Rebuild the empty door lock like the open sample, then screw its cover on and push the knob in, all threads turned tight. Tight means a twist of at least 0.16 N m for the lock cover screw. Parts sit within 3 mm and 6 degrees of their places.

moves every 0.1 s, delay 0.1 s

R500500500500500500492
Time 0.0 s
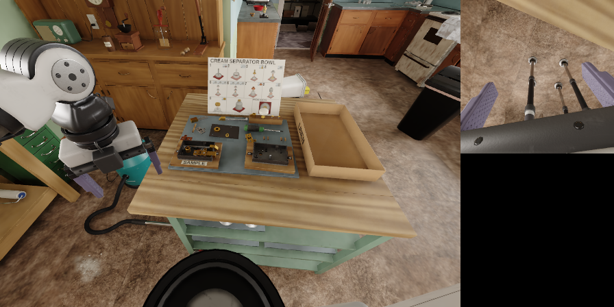C547 R445581302501600500587500549110e416541219

R507497507503501500500
R519494518507504500479
R530490529511506499500
R536487536515507499477e494499526
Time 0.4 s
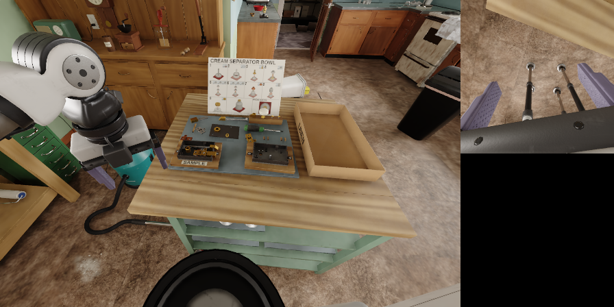C547 R451579307501600506589496545093e416541221

R539486538516508500500e493501532
R540485539517508500488e490508540
R541485540517507500500e492507544
R540485539517507500487e497503543
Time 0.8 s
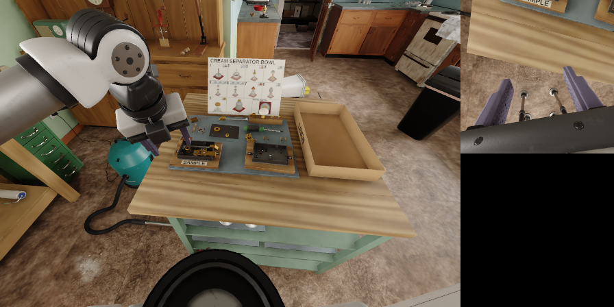C547 R467573323503596529594487533065e413541235

R540485538516507501500e501497541
R540484538517507502488e503500546
R540484539517507503500e506501548
R540484539517507503488e508504550
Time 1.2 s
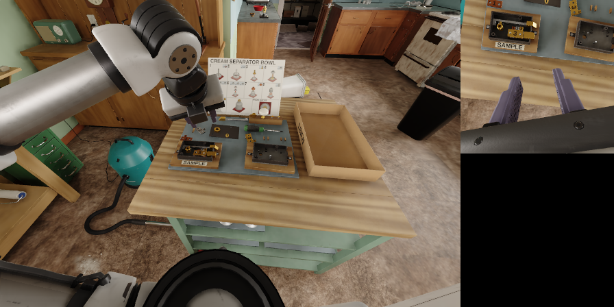C547 R485567340505586551597483519041e413541254

R540484539517506503500e512501548
R540483538517506503491e515503549
R536484535515505503500e516503544
R530487530513504503500e516502536
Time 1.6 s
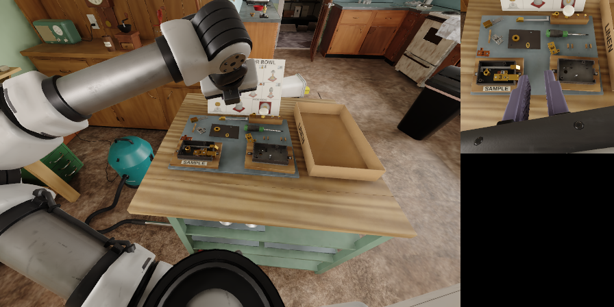C547 R502559356507572570599484506020e418541276

R520491520510503502500e511502523
R508496508e504503510
Re500502502
hold
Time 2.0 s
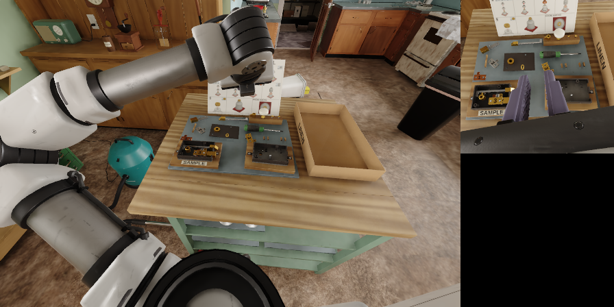C547 R509557363508564577599486501020e423542286

R500501500
B504498500
B515494500
B530488500
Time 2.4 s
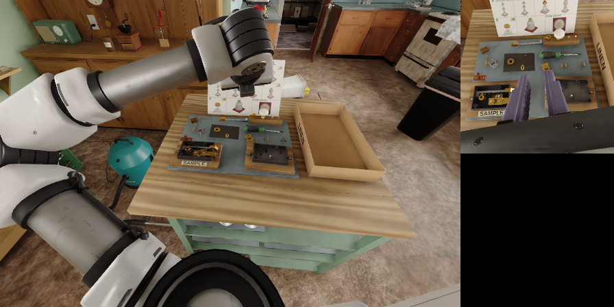C547 R509557363508563577599486501020e423543286

B543483500
B550479501
B552478501
B549480501
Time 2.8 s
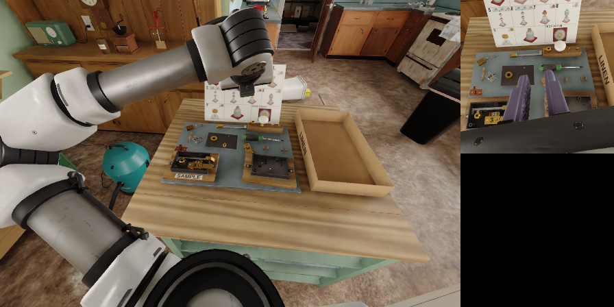C547 R509557363508564577599486501020e422543283

B542483500
B529488500
B514494500
hold
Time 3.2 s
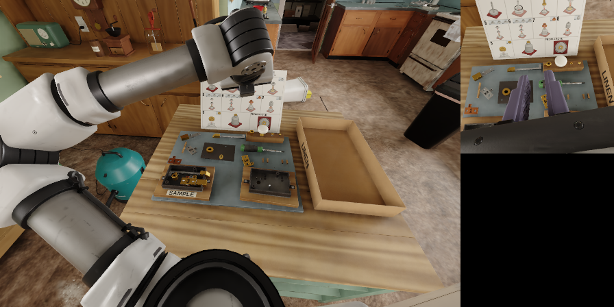C547 R509557363508564576599486501020e423543285

hold
hold
hold
hold
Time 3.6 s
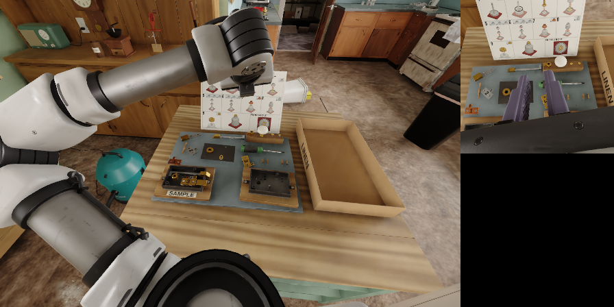C547 R509557363508564577599486501020e423543286

hold
R503508510497495494500
R507518522493489487503
R511526532490484482500
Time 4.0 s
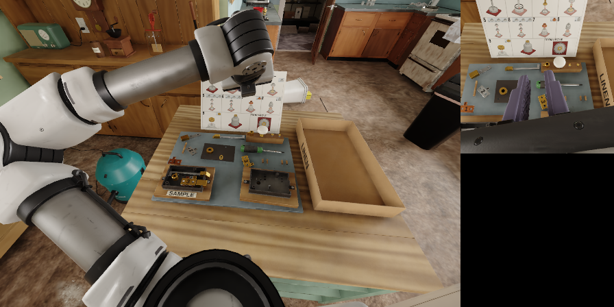C547 R510559366508565575598480506020e423543288

R512529537488480480504
R512530538488478479500
R513530538488477480506
R513530539488476481500
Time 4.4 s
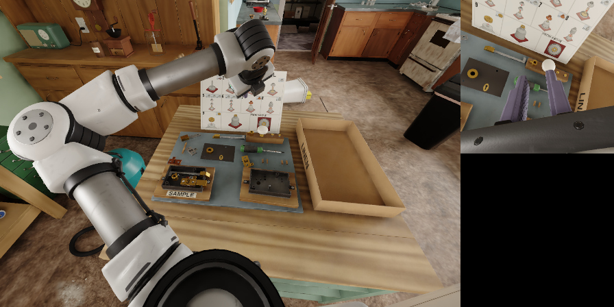C547 R515572381508576565582458539026e431547301

R513531538487476482500
R511535536486476484500
R510538533485477486500
R509543527483480490500
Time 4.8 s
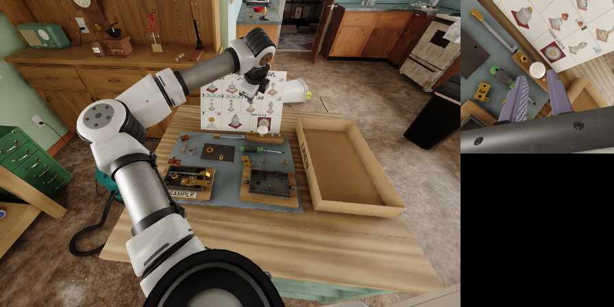C547 R520586397507586551550453573026e443554315

R508547521481482494500
R506549517480484497500
R505550514479486499500
R505549513479487501500
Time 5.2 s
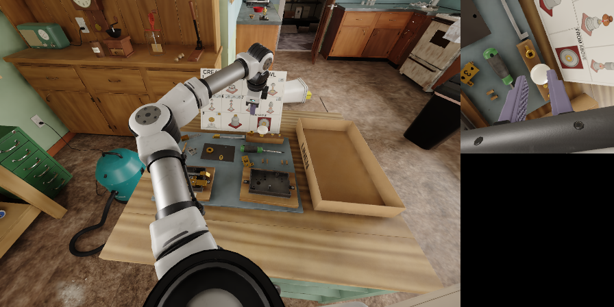C547 R523606406504597525525475594026e457563325

R505547512481488501500
R503539508487491501500
R501529504493495501500
R500515502497498501500
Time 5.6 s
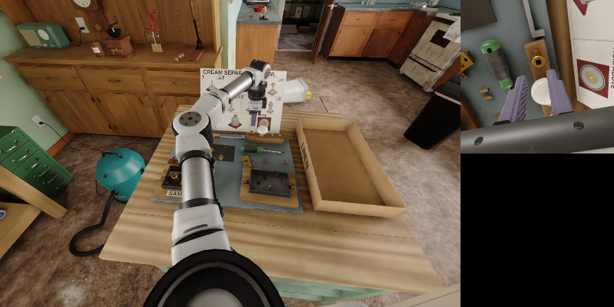C547 R525625410501600501510499599026e476571332

R500505501
hold
hold
hold
hold
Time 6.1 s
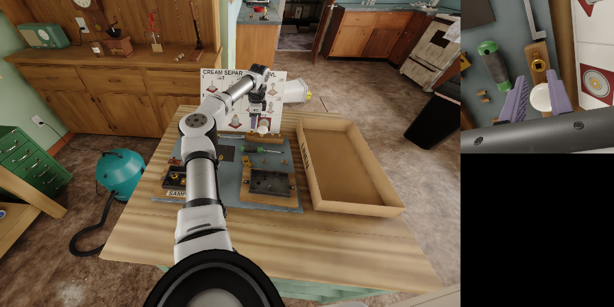C547 R525627410500600500509500600026e479573333

R500501501
R499503502500503500500
R499505502500504500500
R499505501
R500505501
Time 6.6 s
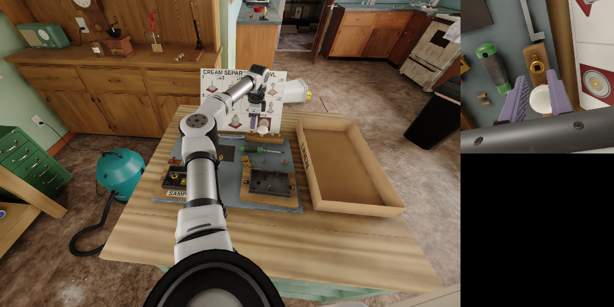C547 R525628411500600500512500599026e479574333

R500506500
R500506500
R500506500
R500505500
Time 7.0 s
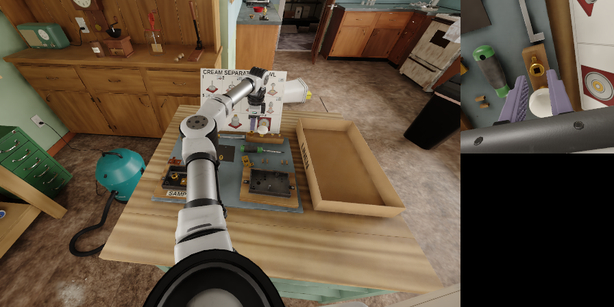C547 R525631411500600500513500599026e479575333

R500505500
R499505500
R500506500
R500506500
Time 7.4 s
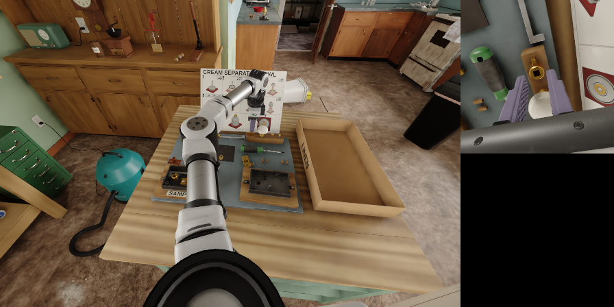C547 R525633411500600500513500599026e479576333

R500505500
R500505500
R500505500
R500505500
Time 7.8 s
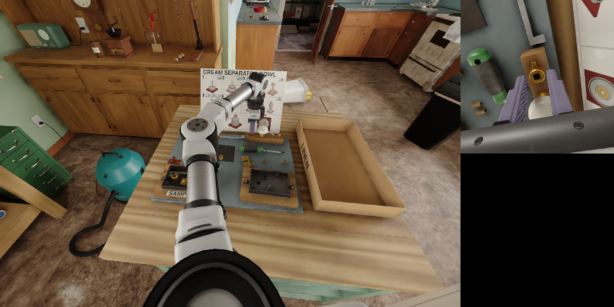C547 R525635411500600500513500599026e479577333

R500505500
R500506500
R500506500
R500505500
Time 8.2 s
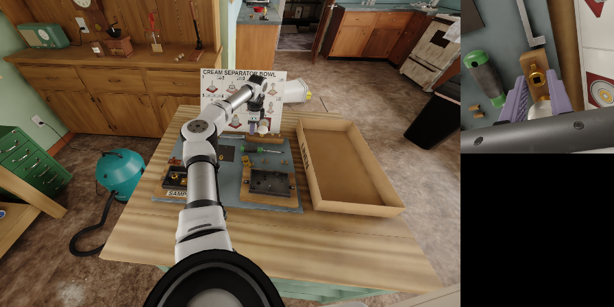C547 R525638411500600500513500599026e479578333

R500505500
R500505500
R500505500
R500505500
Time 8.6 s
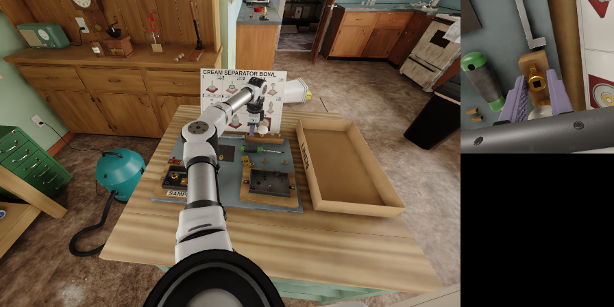C547 R525640411500600500513500599026e479579333

R500505500
R500506500
R500506500
R500500500
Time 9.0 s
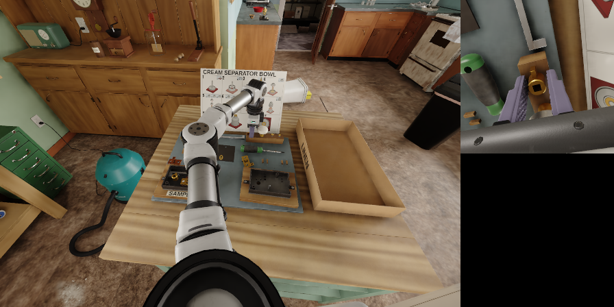C547 R525642411500600500513500599026e479580333

hold
hold
hold
hold
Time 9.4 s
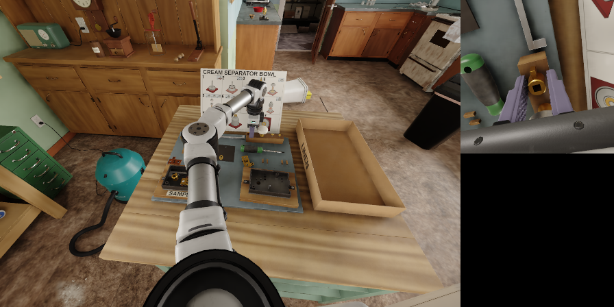C547 R525642411500600500513500599026e479580334

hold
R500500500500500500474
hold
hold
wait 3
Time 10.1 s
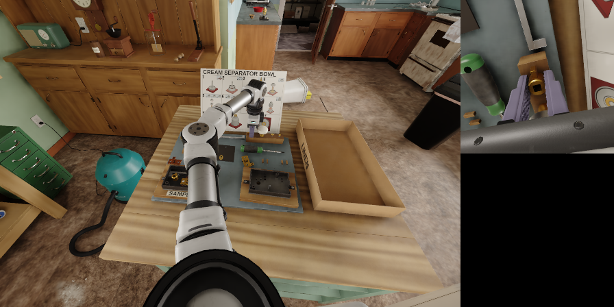C547 R525642411500600500513500599019e479580333

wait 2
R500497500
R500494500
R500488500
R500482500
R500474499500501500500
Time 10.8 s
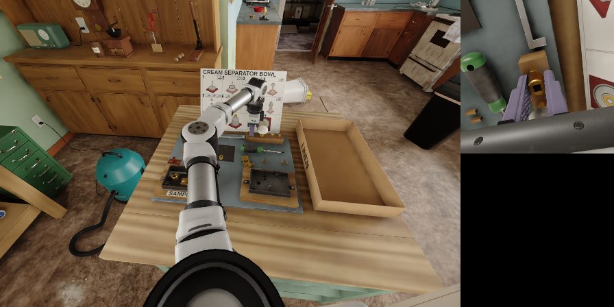C547 R525639411500600500513500599019e479579333

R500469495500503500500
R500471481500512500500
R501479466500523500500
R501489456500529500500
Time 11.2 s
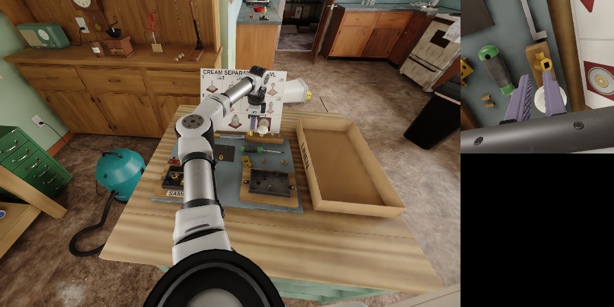C547 R525628408500600500520500598009e475573332

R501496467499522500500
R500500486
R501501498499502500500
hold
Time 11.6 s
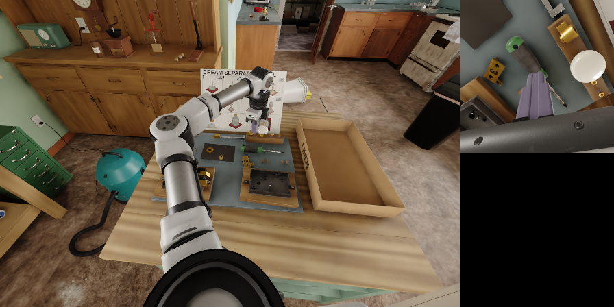C547 R525624395500600500548500588000e464571329

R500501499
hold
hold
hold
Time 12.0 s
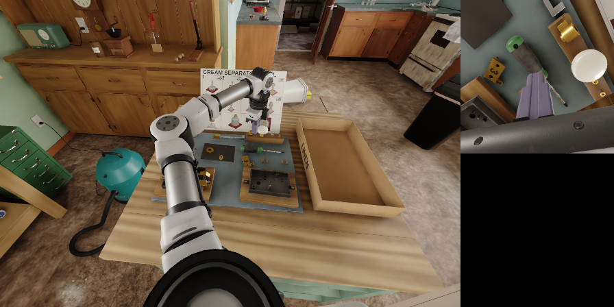C547 R525625395500600500548500588000e464572329

R500498508506495499515
R500496517512489497538
R499497527513482495500
R499501532509477495500
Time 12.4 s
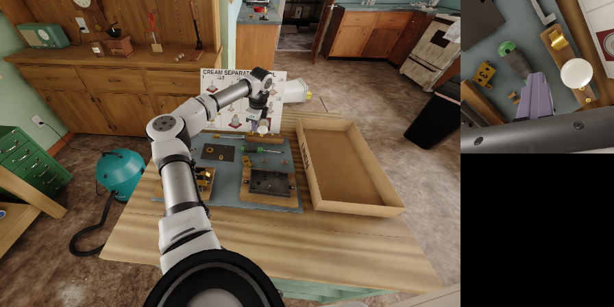C547 R525624400502599511538489592000e462571328

R499509528498477498500
R499515521487480501500
R499520512486487501500
R500523505492494501500
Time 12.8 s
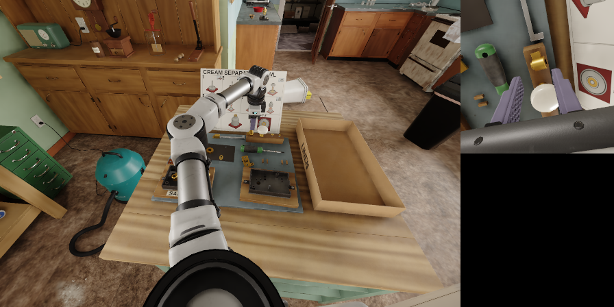C547 R525628411501600504507496600038e472573332

R499517502
R500507500500499500500
R500501500
hold
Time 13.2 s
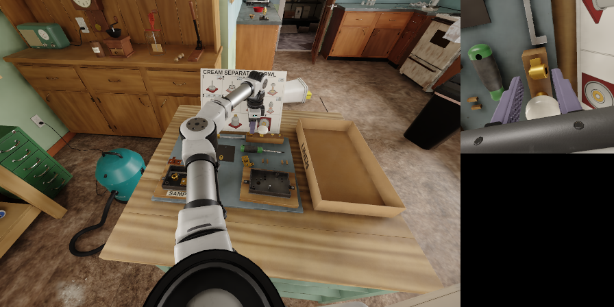C547 R525634411500600500504500600038e479576333

hold
R500501500504499501500
R500502500509497501500
R500502499511495500500
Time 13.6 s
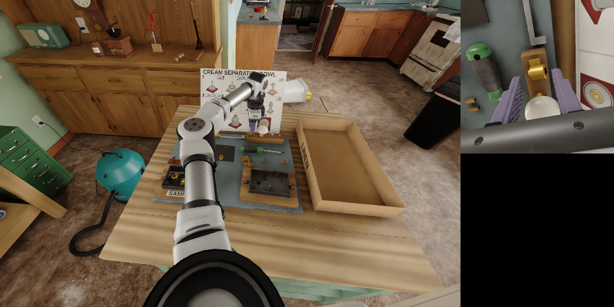C547 R525635411499600504503496600038e477576333

R500503499511495500500
R501504499508496500500
R501504500504498500500
R500504500
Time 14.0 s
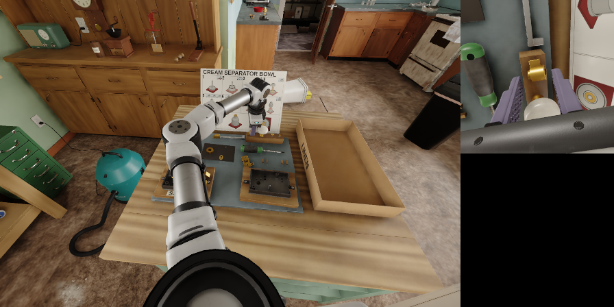C547 R525636411499598518496482598038e468576331

R499505501
R499505501
R500505501
R500505501
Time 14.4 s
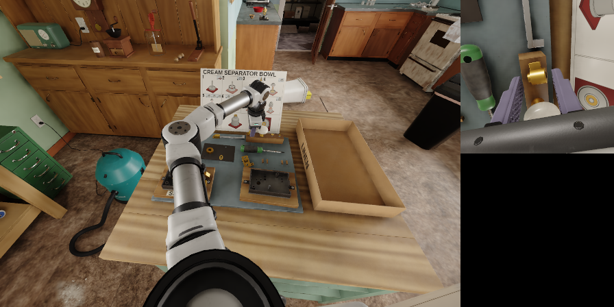C547 R525638411499598518496482598038e468577331

R500505501
R500504501
R500504500
R500504500
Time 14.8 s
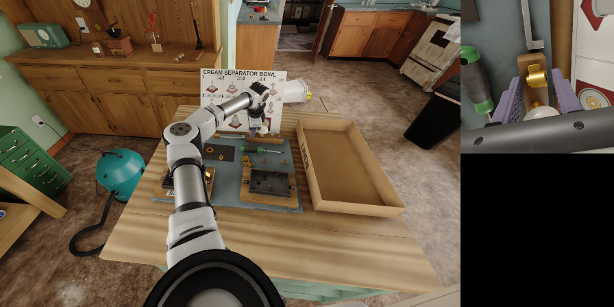C547 R525640412499598518496482598038e468578331

hold
hold
R500500500500500500462
hold
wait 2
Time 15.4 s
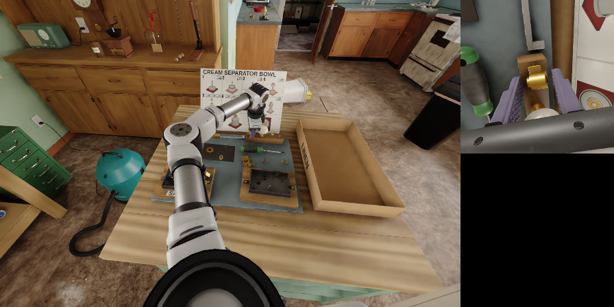C547 R525641412499598518496482598038e469579331

hold
hold
hold
hold
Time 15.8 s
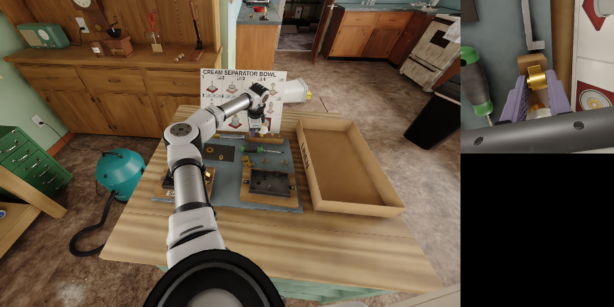C547 R525641412499598518496482598024e469579331

R500497500
R500493500
R500487500
R500482500500501500500
R499475499500504500500
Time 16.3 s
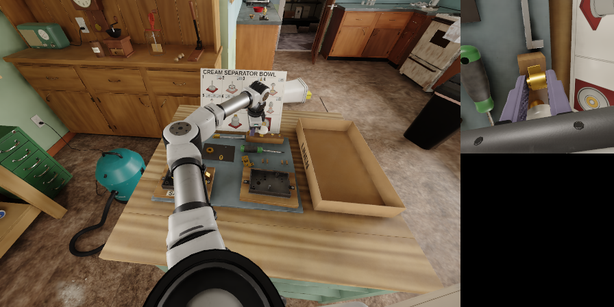C547 R525638412499598518496482598024e468577331

R497471498499509501500
R492475495498522504500
R488482493498535506500
R486491492497542507500
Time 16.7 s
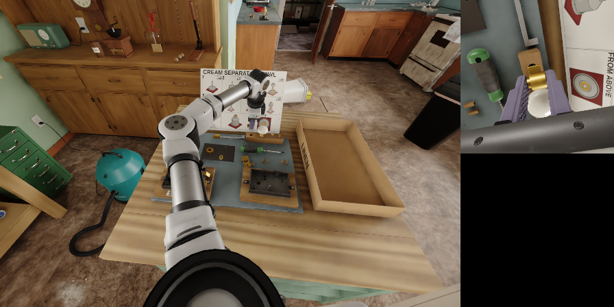C547 R523627411499599517513483598024e467572330

R485496492497544507500
R486499491497544507500
R485499491497544506500
R485500491497544506500
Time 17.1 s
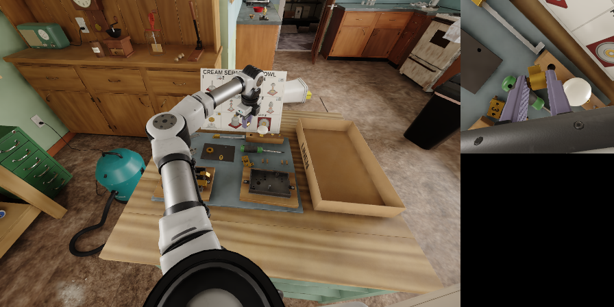C547 R517624407499599514570491571024e461570328

R484500492497544505500
R485500491497545505500
R485500491497545504500
R485500491497545504500e488503494
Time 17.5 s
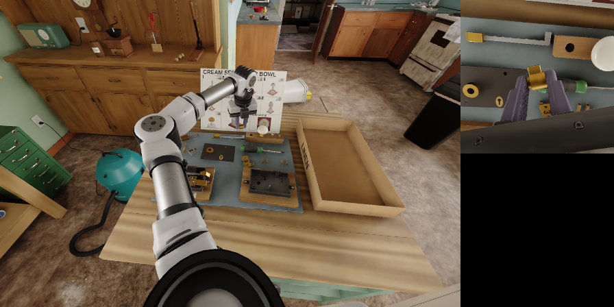C547 R510624403499600510599499513024e456569326

R485500492497544504500e489503494
R485501492497544503500e489502494
R485500491497545503500e489501494
R485500491497545502500
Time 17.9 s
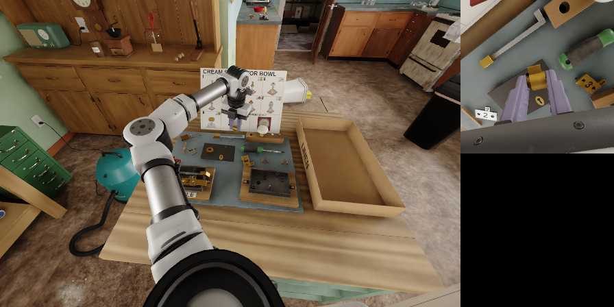C547 R504624400500600506586503449024e451570323

R485500492497545502500
R485503492497545502500
R486506491498543501500
R488513492498538500500
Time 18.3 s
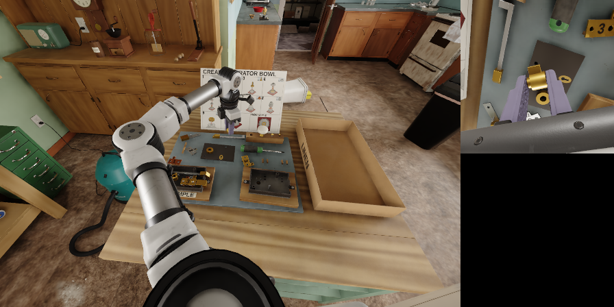C547 R497625396500600502536502407024e446571320

R489521494498531500500
R494530497499518501500
R498535499500507501500
R500534500
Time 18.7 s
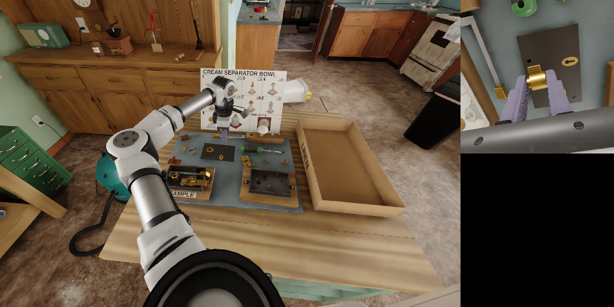C547 R493633393500600500492500400024e443575318

R500529500
R500517500
hold
hold
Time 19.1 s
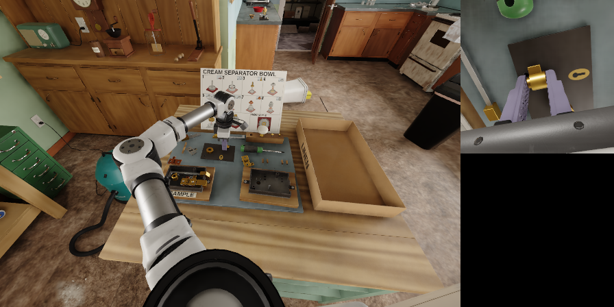C547 R493645393500600500490500400024e443581318

hold
R500501501
R500502501
R500504500
R500504500
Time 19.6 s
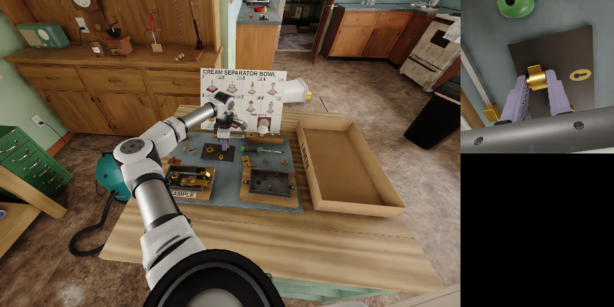C547 R493646393500600500491500400024e443581318

R500504500
R500500500
hold
hold
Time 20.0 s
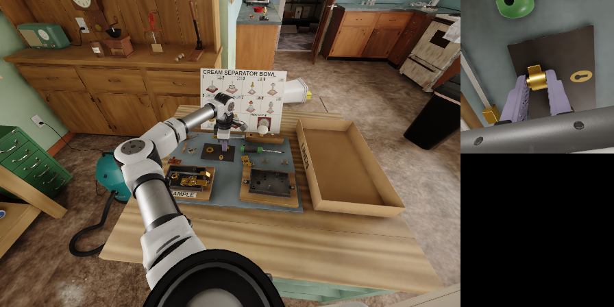C547 R493647393500600500491500400024e443582319

hold
hold
hold
R500500500500500500510
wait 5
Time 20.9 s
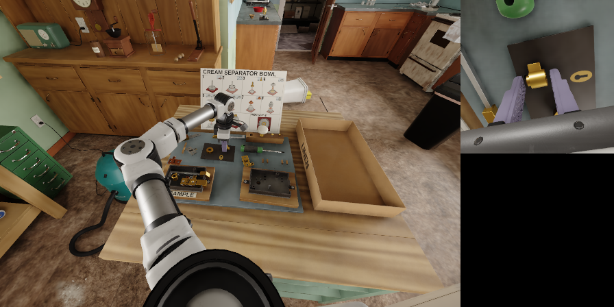C547 R493647393500600500491500400034e443581318

hold
R500496500
R500492500
R500487500
R500484500501499500500
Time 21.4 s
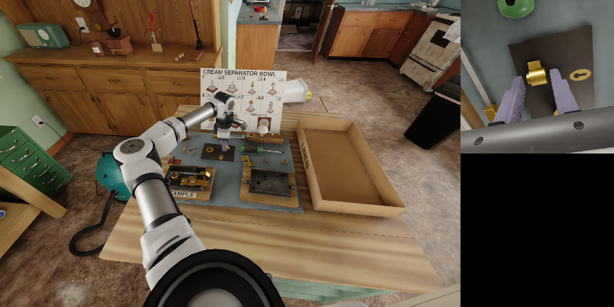C547 R493645393500600500491500400034e443581318

R500488500505492499500
R500494500510483498504
R501496500516475496500
R501496501519470494507
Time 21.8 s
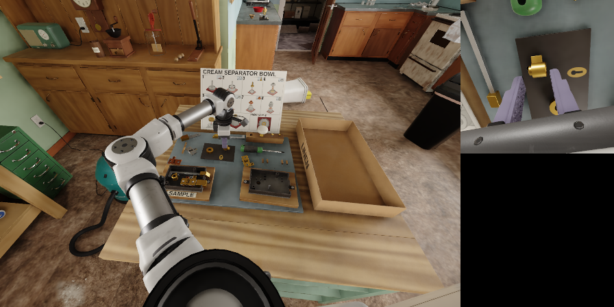C547 R493640393500600508503508400034e439578316

R501496501521468491500
R501496501521468488500e477517476
R501497500521468485500e479524476
R501498500521469482503
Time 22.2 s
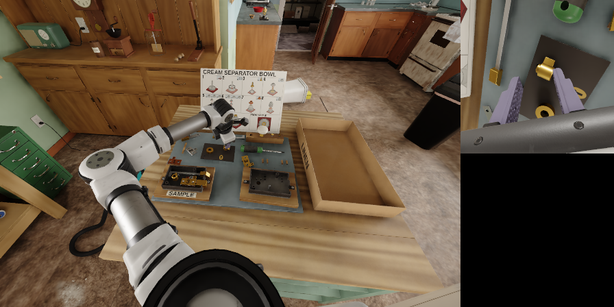C547 R494639394502593537548532419041e429582307

R501501500521471480500
R501501501521472478500
R501503500520475477500
R501503500519478477500
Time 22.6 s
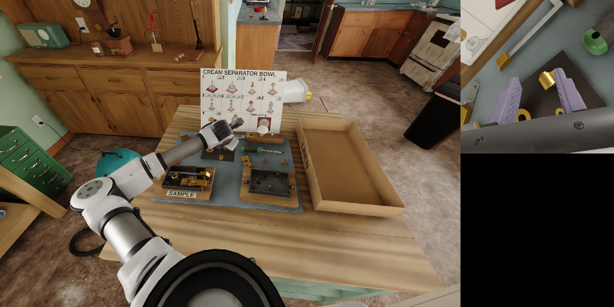C547 R494638394504576565586531459044e423597297

R500503500516483480500
R500502500512488485500
R500501500506494492500
hold
